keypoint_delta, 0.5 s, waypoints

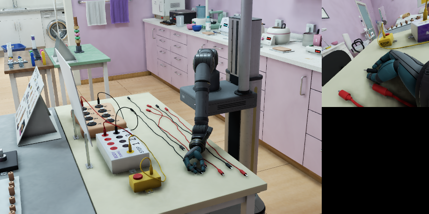R 113 688 1202, 35 41 -84, -92 0 -38, 10, tips 13 23 105, 13 55 105, 6 37 62. Base. Camera 1456, -1 34 94, 100 4 0

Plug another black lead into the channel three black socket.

R500501500491501497509501504t499508500i501491501m500500500 B500500500
